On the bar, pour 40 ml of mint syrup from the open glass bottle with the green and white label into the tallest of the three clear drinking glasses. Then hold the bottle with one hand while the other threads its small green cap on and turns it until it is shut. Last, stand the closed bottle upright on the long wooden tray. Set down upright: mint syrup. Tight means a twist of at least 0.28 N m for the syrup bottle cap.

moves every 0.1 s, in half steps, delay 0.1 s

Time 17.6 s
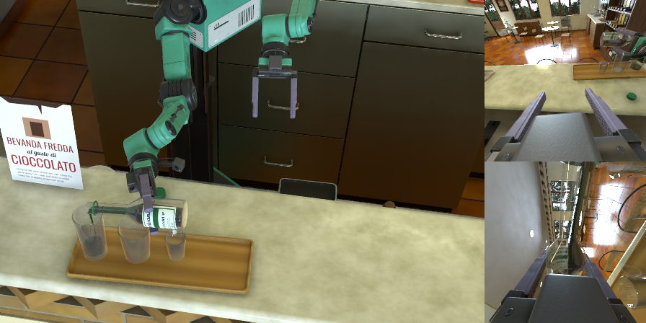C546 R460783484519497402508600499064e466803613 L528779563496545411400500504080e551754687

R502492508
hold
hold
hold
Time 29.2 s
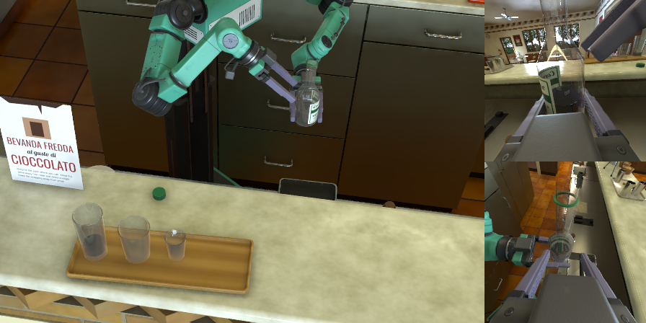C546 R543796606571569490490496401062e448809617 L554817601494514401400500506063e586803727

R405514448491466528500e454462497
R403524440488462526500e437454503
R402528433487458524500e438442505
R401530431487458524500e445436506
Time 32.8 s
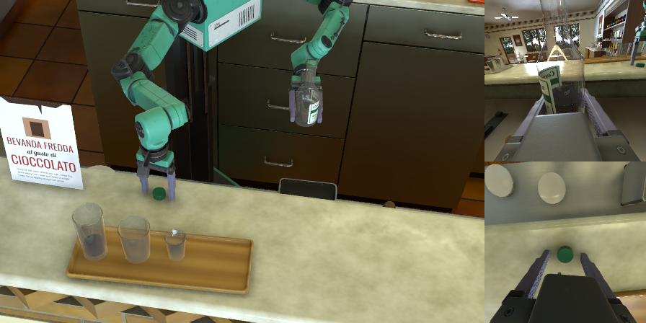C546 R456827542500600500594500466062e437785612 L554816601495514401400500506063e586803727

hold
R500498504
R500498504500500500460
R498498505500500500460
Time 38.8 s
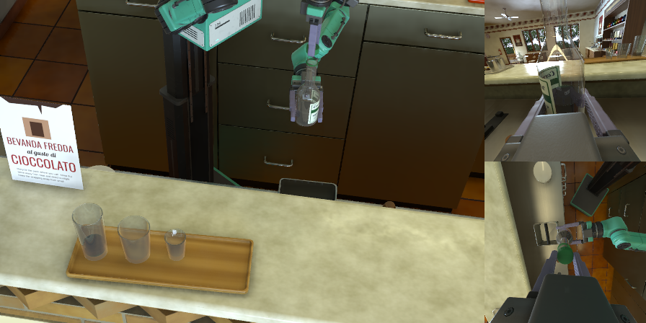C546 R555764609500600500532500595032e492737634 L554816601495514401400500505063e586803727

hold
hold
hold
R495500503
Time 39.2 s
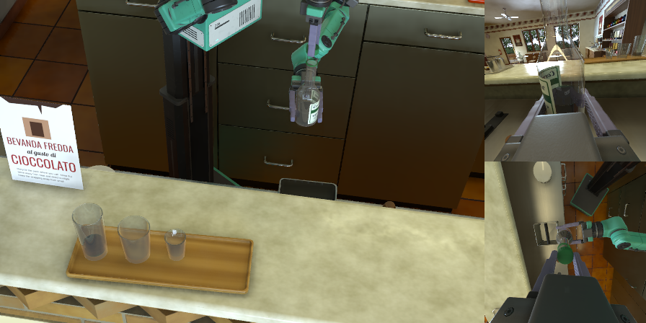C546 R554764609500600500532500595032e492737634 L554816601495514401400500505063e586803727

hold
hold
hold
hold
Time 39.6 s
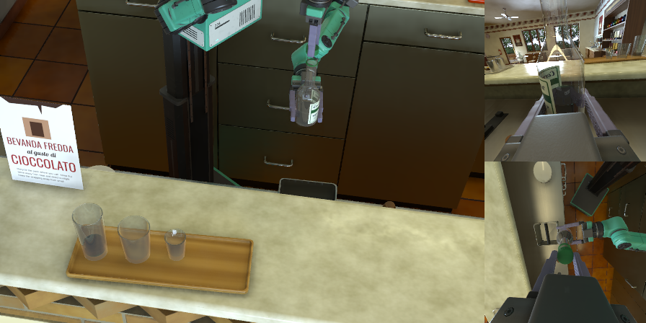C546 R554764609500600500533500595032e492737634 L554816601495514401400500506063e586803727

R495498504
hold
hold
R495502504
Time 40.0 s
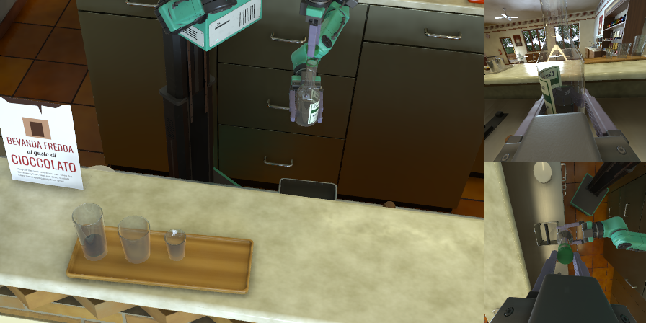C546 R554764609500600500533500595032e492737634 L554816601495514401400500506063e586803727

R496504502
R497510499
R498514501
R498516501
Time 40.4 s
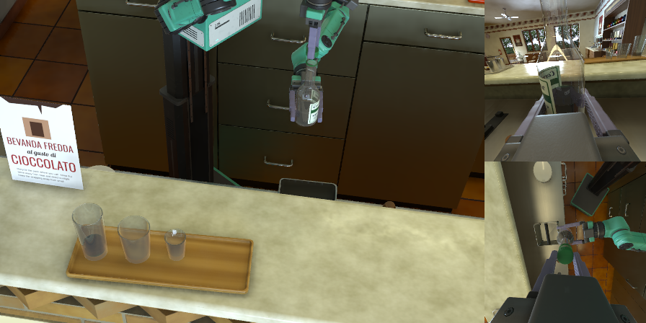C546 R554766608500600500533500595032e491737633 L554816601495514401400500506063e586803727

R496516502
R495514504
R495514504
R497514504
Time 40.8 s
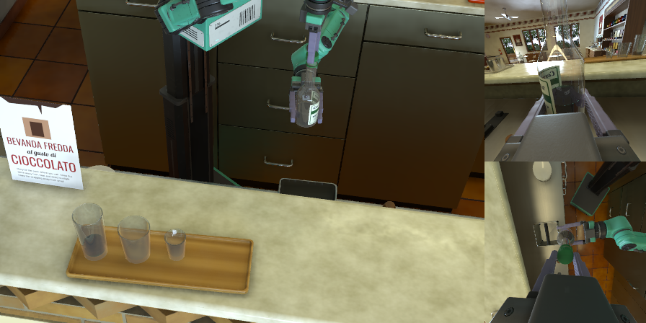C546 R554769608500600500533500595032e489738631 L554817601495514401400500505063e586804727

R497514504
R497514504498518501500
R497514504498544501500e501496502
R496512502499572503500e504494509
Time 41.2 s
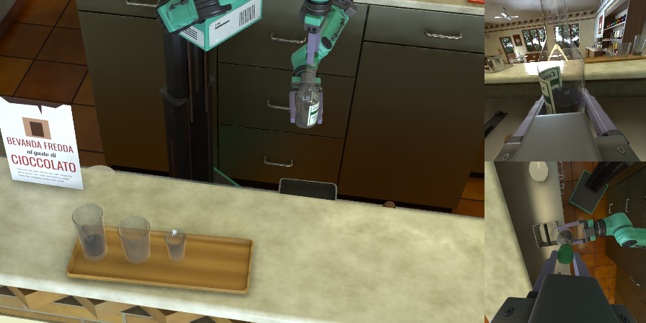C546 R554769608501600501542499591032e488738630 L554817601494514401400499506062e585804727

R497508504499592503500e507496510
R497506504498602501500e504496509
R497508504498606501500
R495508504500606500500e505494511
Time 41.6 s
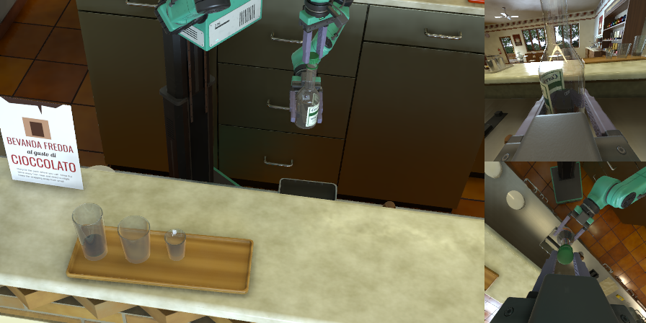C546 R554770608500600500590500543032e488736632 L554817601494514401400499506061e586803727

R495506503500606500500e506492513
R495502504500606500500
R497498504498604501500e509494514
R497498504498602501500
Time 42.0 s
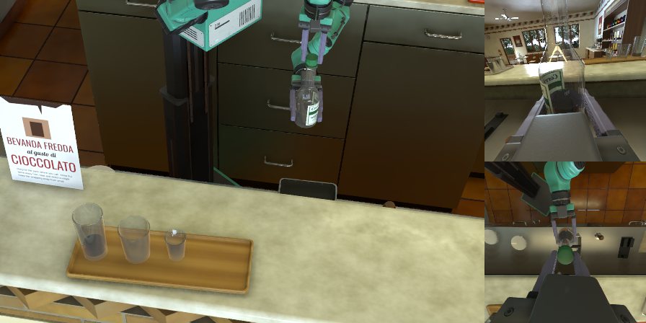C546 R554771608500600500593500465032e488734634 L554816601494513401400500506061e586803727

R497496504497604499500
R495496504497604499500
R495496504498604501500e506504499
R495494504498604501500
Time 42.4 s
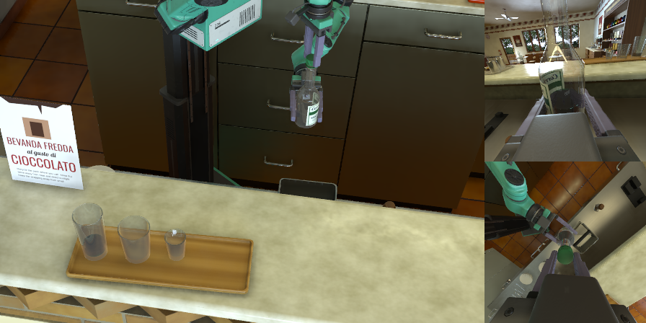C546 R554772608500600501540501409032e488733636 L554816601494513401400500506061e586803727

R496496502497604499500
R496496502497604499500e506506499
R497494504498604501500
R497494504498604501500
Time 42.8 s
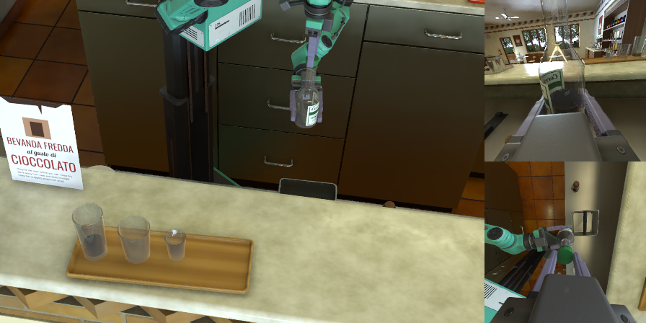C546 R554772608500600501463501407032e488733636 L554816601494514401400500506061e586803727

R497494504497604499500e505500502
R495494504497604499500
R495494503498604501500e506504499
R496494502498604501500
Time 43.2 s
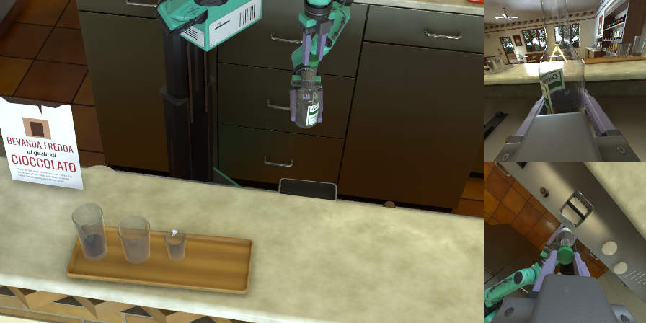C546 R554772608500600501408501461032e488733636 L554816601494514401400500506061e586803727

R496494502498604501500
R497494504498600501500e508506498
R497494504498592501500
R495494503498576501500
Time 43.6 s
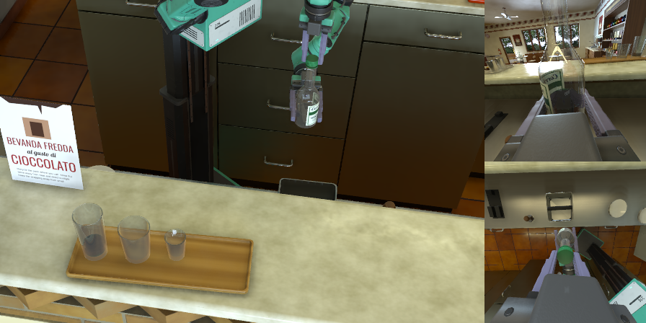C546 R555772608500600501407500537032e488733636 L554816601494514401400500506061e586803727

R495494503498558501500e509506500
R495494504498536501500
hold
hold
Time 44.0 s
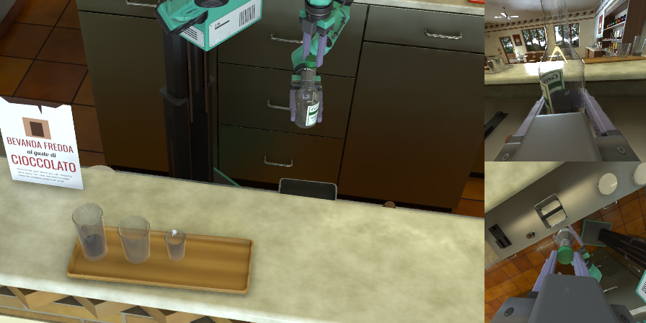C546 R555772608500600500427500568032e488733635 L554816601494514401400500506061e586803727

R495492504498502501500
R495492504500514500500
R495494504500526500500
R495494503498536501500
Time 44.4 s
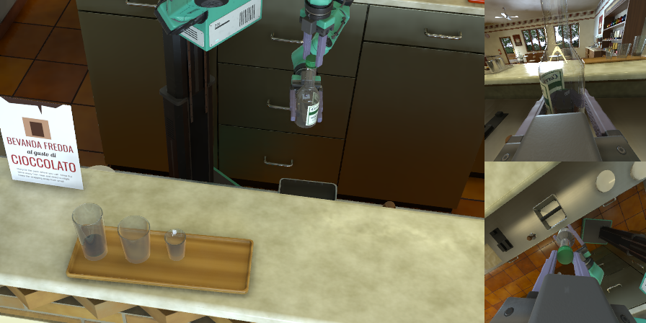C546 R555772608500600500432500573032e488733636 L554816601494514401400500506061e586803727

R495494503498540501500
R495492504500534500500
R497492504498526501500
R495492504498514501500
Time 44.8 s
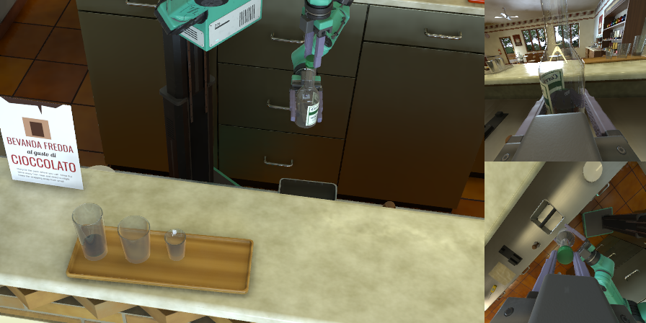C546 R555772608500600500454500589032e488733636 L554816601494514401400500506061e586803727

hold
hold
R495494503
hold
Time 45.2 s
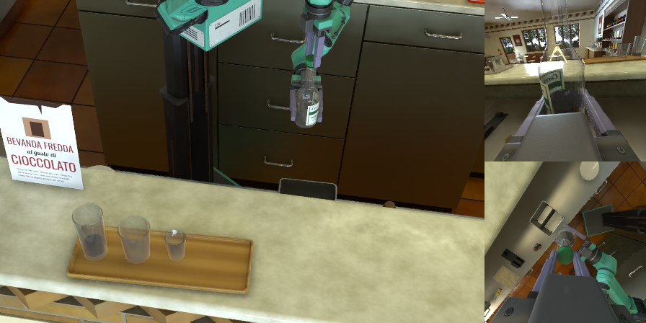C546 R555772608500600500457500590032e488733636 L554816601494514401400500506061e586803727

hold
hold
hold
hold
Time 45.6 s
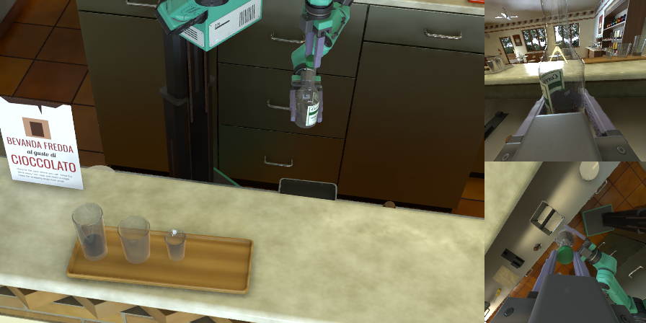C546 R555772608500600500457500590032e488733636 L554816601494514401400500506061e586803727

hold
hold
hold
hold
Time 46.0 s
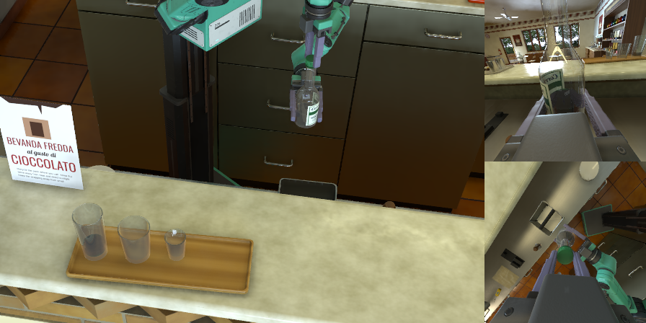C546 R555772608500600500457500590032e488733636 L554816601494514401400500506061e586803727

hold
R497494504497514499500
R495496504497530499500
R495496504498540501500
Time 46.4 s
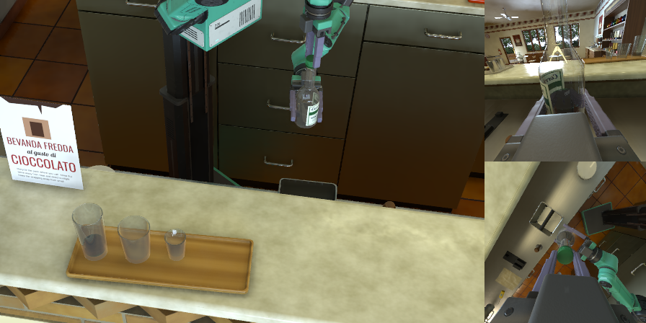C546 R555772608500600500464500593031e488733636 L554816601494514401400500506061e586803727

R496498502500542500500
R496500502500536500500
R497498504497528499500
R497496504497516499500
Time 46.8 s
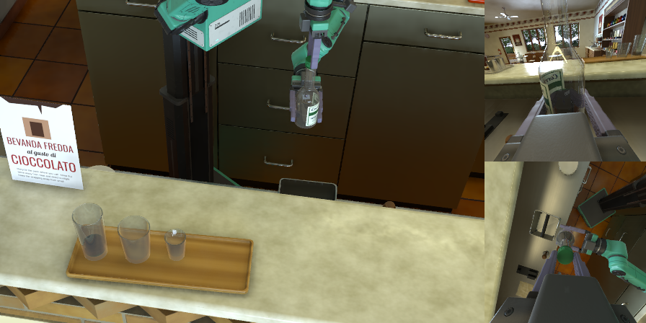C546 R555773608500600501492499600031e489733637 L554817601494514401400500506061e586803727

hold
hold
hold
hold
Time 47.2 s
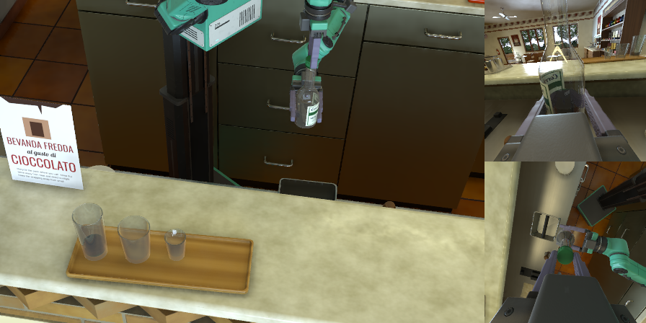C546 R555773608500600501495499600031e488732637 L554816601493514401400500507061e586802727

hold
R495498503498510501500e509498509
R495498504498518501500
R498498505498522501500e513498518
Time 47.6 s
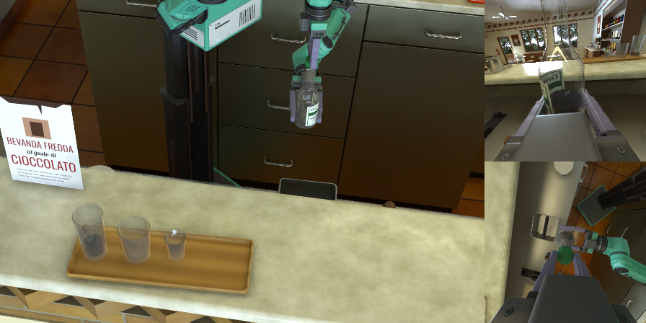C546 R554773608500600500498500600032e488732638 L554817601493514401400500507061e586802727

R497498504499522498500e517496523
R497498504499516498500
hold
R496498502498508501500
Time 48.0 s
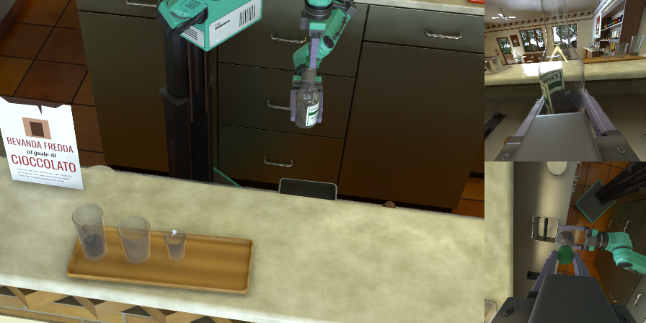C546 R555773608500600500508500600032e490730641 L554817601492514401400500508061e586802727

hold
hold
R495498503499508498500
hold
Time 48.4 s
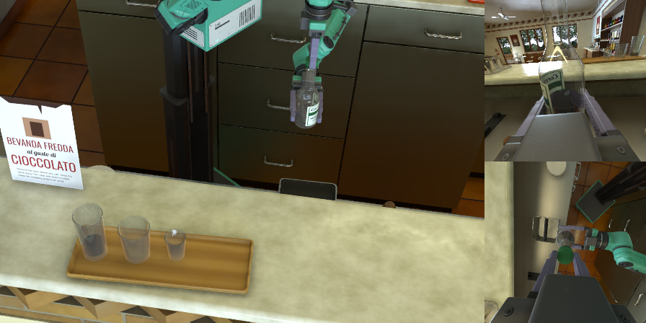C546 R555773608500600500509500600032e490731642 L554817601492514401400500508061e586802727

R495498504498506501500
hold
hold
hold
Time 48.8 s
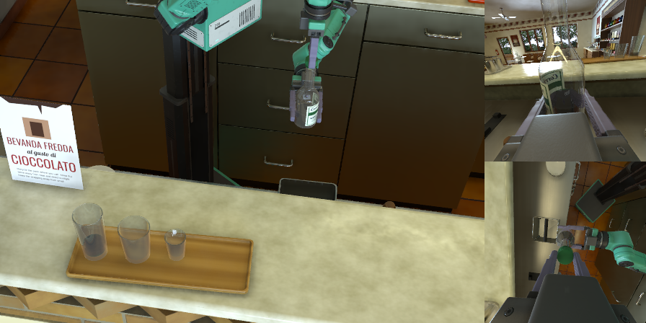C546 R554773608500600500510500600031e490730642 L554817601492514401400500508061e586802727

hold
hold
hold
R496498502500500500535
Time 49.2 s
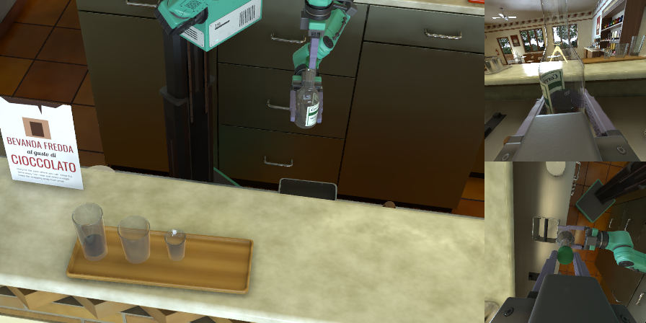C546 R554773608500600500510500599031e490730642 L554817601492514401400500508061e586802727

hold
hold
hold
hold
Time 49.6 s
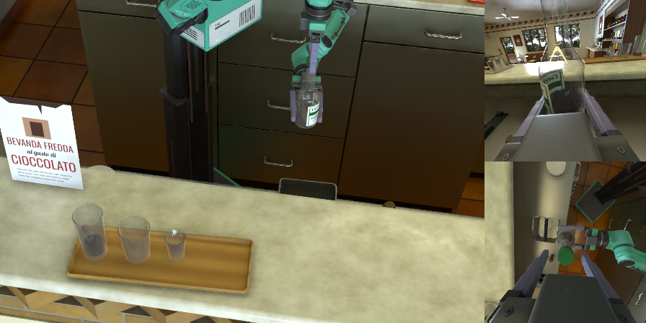C546 R555773608500600500510500600066e490731641 L554817601495514401400500505061e586803727

R495498504500494500500
R495498504500484500500e498504486 L496496502e498504496
R495500503500470500500e491508476 L496496500e494510496
R493500499499456498500 L493496499e494510496
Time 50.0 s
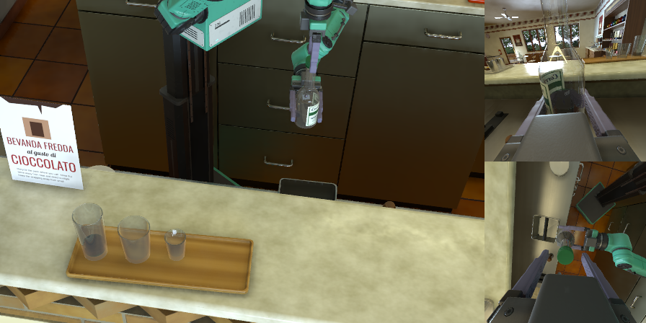C546 R554772608500600500501500600066e490731640 L554816601495514401400500506061e585804727

R490500498499440498500 L490496498e495508494
R490498498500426500500 L490494498e494508492
R489498496500418500500 L490496498e494510492
R489498496499412498500 L490494498e493510490
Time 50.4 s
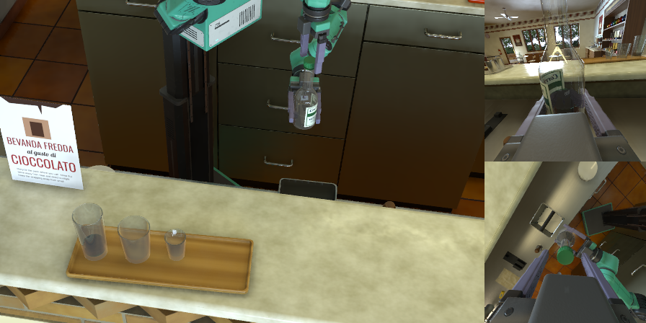C546 R553773606500600500453500588066e487732636 L553816599495514401400500505061e584806727

R488498497496408497500 L489494496
R488500497495408494500 L489494496
R489500496492412488500 L489496496
R489500496490414483500 L489496496
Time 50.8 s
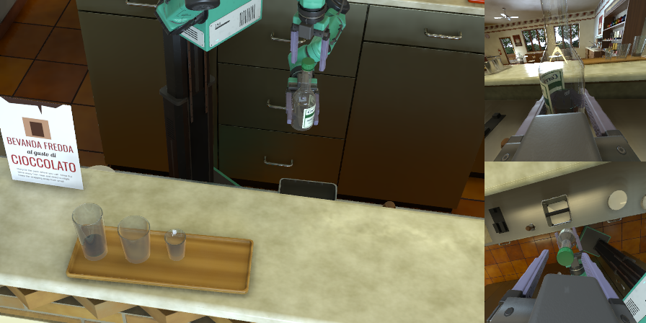C546 R552773605505600498408505538066e482733632 L551816598495514401400500505061e583808725

R489500496488416479500 L489496496
R492502497484420476500e439514469 L490496498
R495504498481422474500 L492496497
R495504498478424473500 L492494497
